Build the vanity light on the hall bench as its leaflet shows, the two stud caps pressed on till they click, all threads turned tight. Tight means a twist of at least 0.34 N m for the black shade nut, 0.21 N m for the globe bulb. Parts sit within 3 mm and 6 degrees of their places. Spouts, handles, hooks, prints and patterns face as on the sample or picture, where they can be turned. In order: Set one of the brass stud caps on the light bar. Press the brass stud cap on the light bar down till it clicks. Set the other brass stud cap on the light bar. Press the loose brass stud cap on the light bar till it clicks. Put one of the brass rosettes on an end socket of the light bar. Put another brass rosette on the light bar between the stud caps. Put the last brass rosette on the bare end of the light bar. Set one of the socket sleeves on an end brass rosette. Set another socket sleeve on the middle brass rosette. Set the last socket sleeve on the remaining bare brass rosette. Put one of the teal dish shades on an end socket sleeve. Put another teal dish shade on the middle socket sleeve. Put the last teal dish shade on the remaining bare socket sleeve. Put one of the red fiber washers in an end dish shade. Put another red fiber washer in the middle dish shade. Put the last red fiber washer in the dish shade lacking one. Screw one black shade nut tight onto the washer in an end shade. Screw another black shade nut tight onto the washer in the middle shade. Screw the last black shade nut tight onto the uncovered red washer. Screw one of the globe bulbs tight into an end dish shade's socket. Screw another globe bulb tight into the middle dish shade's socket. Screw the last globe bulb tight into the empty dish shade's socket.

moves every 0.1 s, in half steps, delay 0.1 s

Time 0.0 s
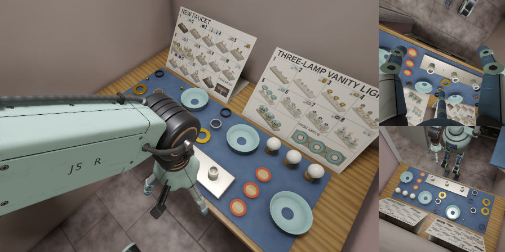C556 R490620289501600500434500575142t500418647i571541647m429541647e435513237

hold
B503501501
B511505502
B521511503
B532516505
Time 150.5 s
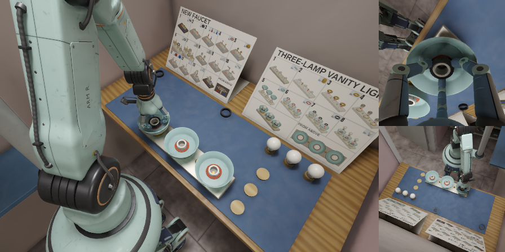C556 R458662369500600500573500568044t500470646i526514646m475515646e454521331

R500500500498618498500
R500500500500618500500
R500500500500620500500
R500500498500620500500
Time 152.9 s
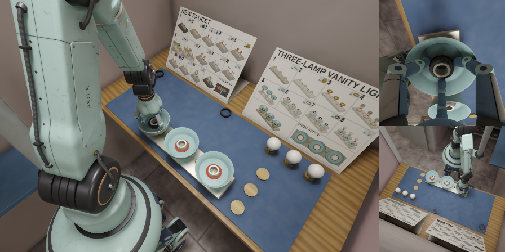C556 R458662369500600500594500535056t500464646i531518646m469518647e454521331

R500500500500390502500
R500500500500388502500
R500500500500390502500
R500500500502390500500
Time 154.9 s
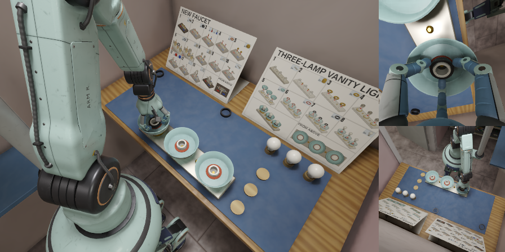C556 R458662369500600500400500507048t500468646i528516646m473516646e454521331

R500500500500554500500t500500501i499500500m500499500
R500500500500588500500t500511497i486492495m514491495
R500500500500606498500t500521491i473485486m526484486
R500500500500608498500t500526487i468483481m531481481
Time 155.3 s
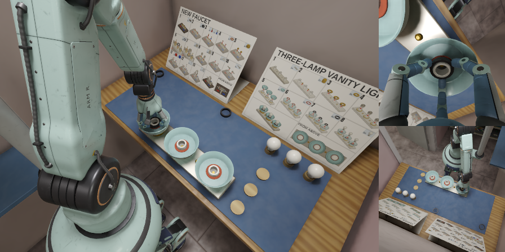C556 R458662369500600500420500560043t500470646i526514646m475515646e454521332

R500500500500608500500t500522490i472485484m528483484
R502498500500610500500t500520491i474486486m525484486
R500498500500610500500t500519492i475486487m525484487
R500498500500606500500i475487487m524484487
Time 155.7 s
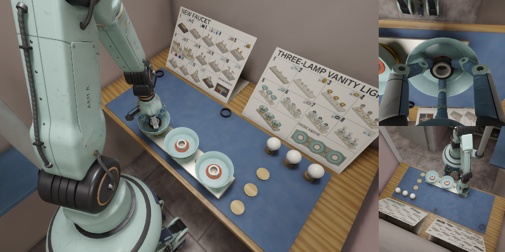C556 R458662369500600500488500599042t500471646i526514646m475515646e454521332

R502498500498588500500i475487488
R500498500498570500500
R500498500500560500500
R500498500500558498500
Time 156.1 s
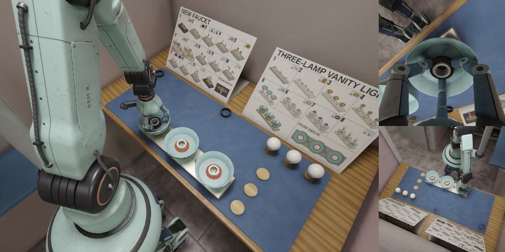C556 R458662369500600500543500590043t500471646i526514646m475515646e454521332

R500498500500560498500
R500498500500560500500
R500498500500560500500
R500498500500556500500t500519492i473490488m521482488
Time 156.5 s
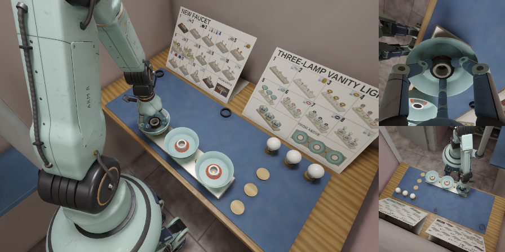C556 R458662369500600500577500563043t500471646i528512646m477517646e454521332

R500498502500544500500
R500500500500496500500i471493487m518480488
hold
hold
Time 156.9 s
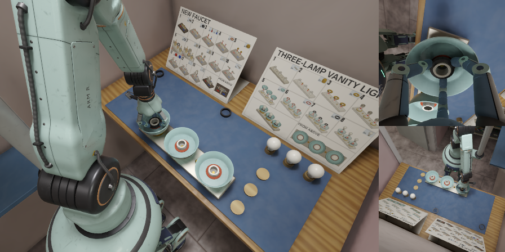C556 R458662369500600501582500557043t500471646i527513646m476516646e454521332

hold
hold
R500500500498508500500
R500500500498514500500i472492487m520480488
R500500500500516500500
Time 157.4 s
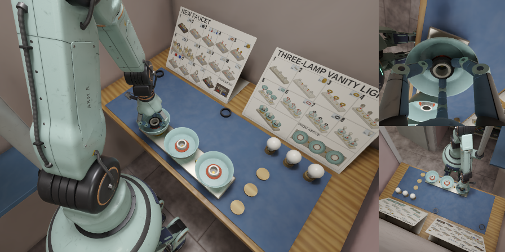C556 R458662369500600500583500555043t500471646i527513646m476516646e454521332

R500500500500516500500
Ri470494487m519478488
hold
hold
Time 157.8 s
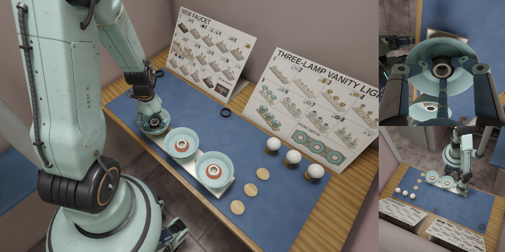C556 R458662369500600500587500550043t500471646i528512646m477517646e454521332

hold
R500498500t500514495i478494492m515484492
R500496500t500504499i493499499m504495499
R500494500t500499500i501501500m499501500
R500488500500500500500t500497500i502502500m497501500
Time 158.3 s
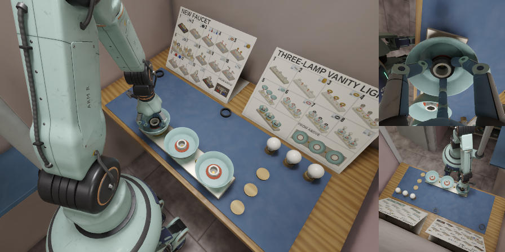C556 R458662369500600500587500549046t500469646i529513646m476518646e454521331

R500476500500482500500t500495500i504503500m494502500
R500460502500458500500t500488500i509507500m488504500
R499440520500436500500t500490500i507506500
R498430542500420500500t500494500i504505500m493502500
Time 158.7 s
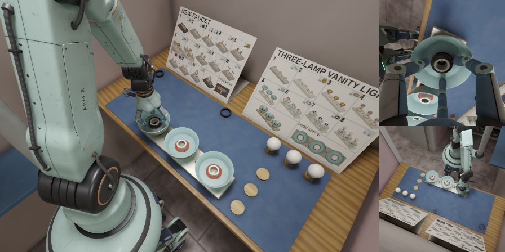C556 R458653370500600500570499572065t500459646i536518646m466521646e452517324

R494448570500416502500
R493476594498414502500
R494502606498414500500
R492516606500414500500
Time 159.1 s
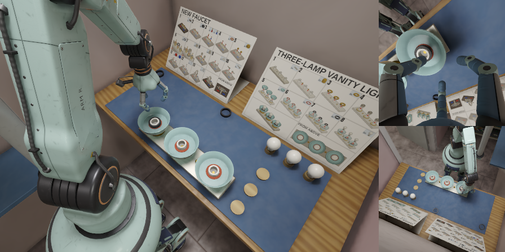C556 R457646389500600499513501599068t500457646i536521646m464522646e451520331

R493524602502416502500
R493528602502414502500
R495532604502412500500
R495530602502414500500
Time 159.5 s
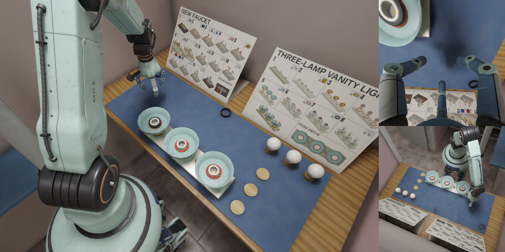C556 R455652411500600499451501587068t500457646i536521646m464522646e451531347

R493530604502414500500
R493530604502414502500
R493532604502414502500
R493532602504414500500
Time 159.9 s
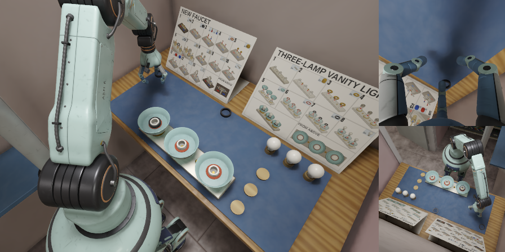C556 R454658433500600498408500540068t500457646i536521646m464522646e450548362

R493532602504414500500
R495534600502416500500
R495540594502418502500
R496544586502422502500
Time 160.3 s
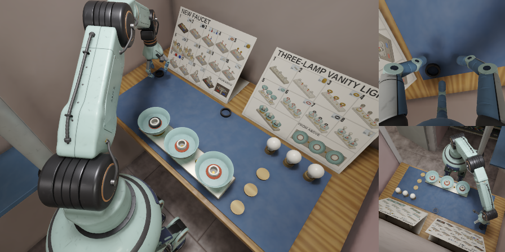C556 R453666454500600499403499478068t500457646i536521646m464522646e448571374

R497542562504432500500
R498538536504442500500
R499524516502462500500
hold
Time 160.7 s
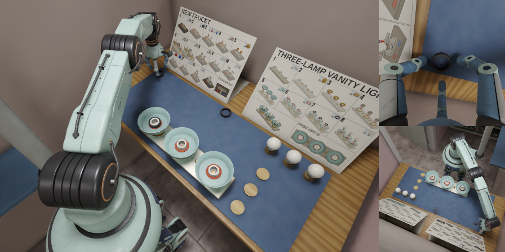C556 R452673463500600499420499440068t500457646i536521646m464522646e446592379

hold
hold
hold
R502516502t500509500i492496500m508495500
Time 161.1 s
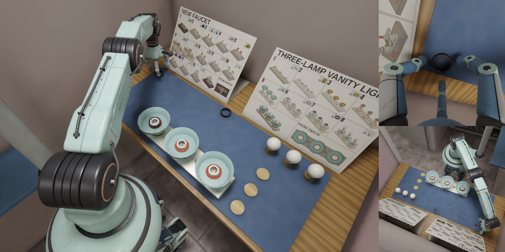C556 R452673463500600500421500439068t500457646i536521646m464522646e446592379

R502530502t500512500i490494500m510494500
R502528500t500511500i491495500m509494500
R500514500502500500500t500503499i496498499m504497499
R500506500t500499500i500501500m500499500
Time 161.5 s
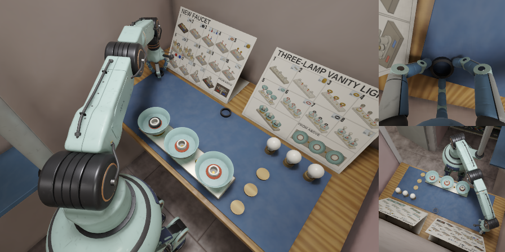C556 R452678464500600500421500439048t500468646i528516646m472516646e446595379

Rt500503499i496498499m504498499
Rt500507499i492495498m508496498
Rt500509498i489493497m511494497
hold
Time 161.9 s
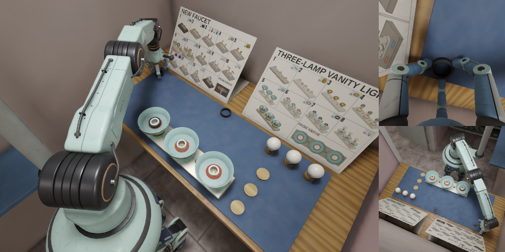C556 R452679464500600500421500439045t500470646i527515646m473515646e446595379

hold
hold
R500484498t500512496i485492494m515492494
R503464490i484491494m516491494
R510444468
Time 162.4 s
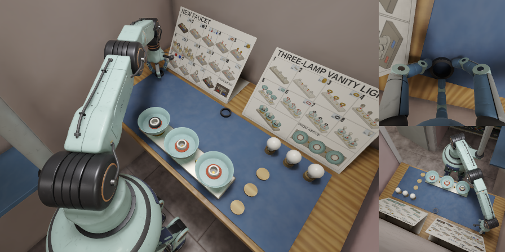C556 R452676463500600500421500439044t500470646i526515646m474515646e447590379

R517434441i485491494
R524440417
R527454403t500511496i486492494m515493494
R530464393
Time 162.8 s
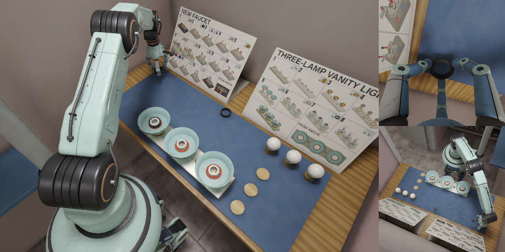C556 R456664450500600501421501439044t500470646i526515646m474514646e451560369

R530472391
R530478391
R530480391
R530478389
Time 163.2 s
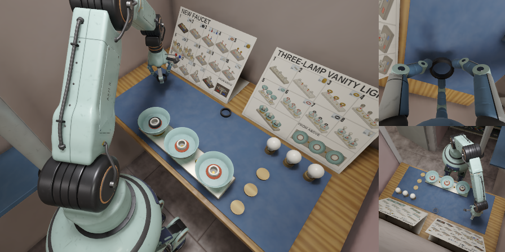C556 R463658427500600501421501439044t500470646i526515646m474515646e455541355

R530478389
R532480392
R532480392
R530478393
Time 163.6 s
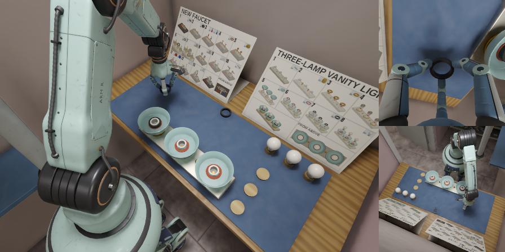C556 R469653403500600501421501439044t500470646i526515646m474515646e457527340

R529478395
R530480391
R532480392
R532480394
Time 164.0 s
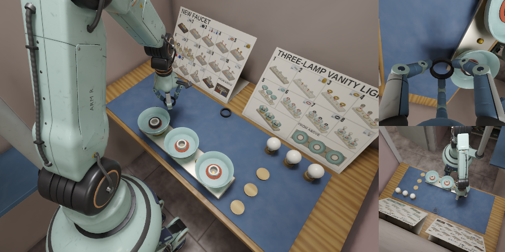C556 R475649380500600501421501439044t500470646i526515646m474515646e458518325

R530480393
R530488391
R530498393
R529522405
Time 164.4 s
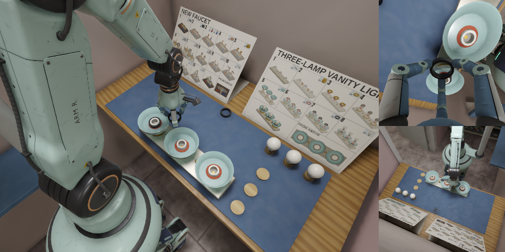C556 R482646356500600501421501439044t500470646i526515646m474515646e456512310

R524546417
R517552449i486491494m516492494
R507544480
R500526496
